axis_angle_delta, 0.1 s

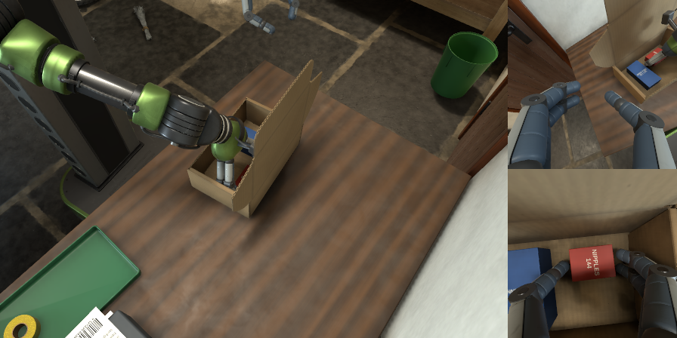R 573 -34 27, 41 -5 -91, -1 -100 5, 68, tips 0 -43 145, 12 42 147, -12 42 147. L 492 227 241, 76 -16 -63, -51 -76 -41, 35, tips 0 27 145, 12 -25 147, -12 -26 147. Base. Camera 799 -376 745, -27 44 -86, 85 53 1

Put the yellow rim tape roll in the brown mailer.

right position: 0.0 0.0 3.8; gripper: 6.9; thumb: 0.0 0.0 0.0; index: 0.0 0.0 0.0; middle: 0.0 0.0 0.0
left thumb: 0.0 0.0 0.0; index: 0.0 0.0 0.0; middle: 0.0 0.0 0.0
base: 0.0 0.0 0.0
